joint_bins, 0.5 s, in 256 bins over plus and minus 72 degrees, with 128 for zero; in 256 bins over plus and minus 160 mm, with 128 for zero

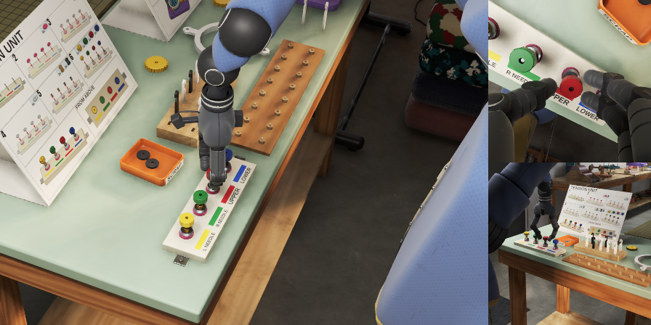R joints 136 4 -123 120 -44 27 -108, 565 111 932, 0 0 -100, 66 -75 0, 30, tips 0 -27 176, 15 26 178, -15 26 178. Torso joints 544. Base. Camera -86 1071 2071, 37 -62 -69, -82 -56 6

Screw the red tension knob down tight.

132 125 123 128 135 129 79 51 128 128 128 128 128 128 128 128 128 127 128 128 128
